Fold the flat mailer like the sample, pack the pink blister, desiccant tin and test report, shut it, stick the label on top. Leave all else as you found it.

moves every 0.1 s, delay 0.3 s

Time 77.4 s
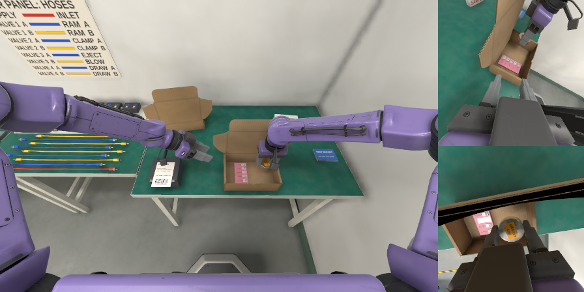C552 R546652345501600508600499500053e600550293 L489632343573568506521486403042e414535292 E500552

hold
hold
hold
L500501500500500501500
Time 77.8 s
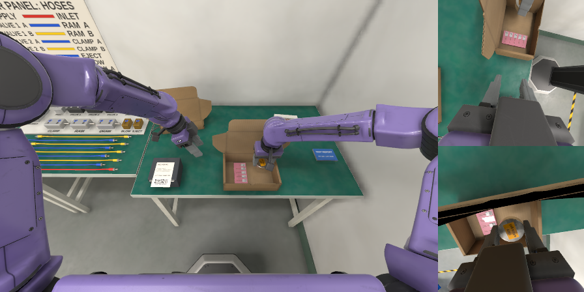C552 R543652345500600508600500500053e596551295 L480629347541591499500499400042e437523289 E500552

hold
hold
R500519505
R500538511
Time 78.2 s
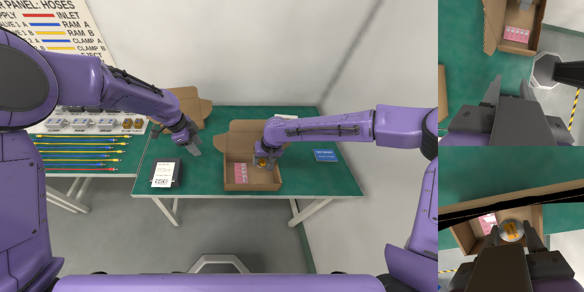C552 R544652345500600508600500500053e597551295 L480629347538593499499500400042e442522287 E500552

R500552511e485531518
R501553508e488531515
R501544503e491527511
R501534500
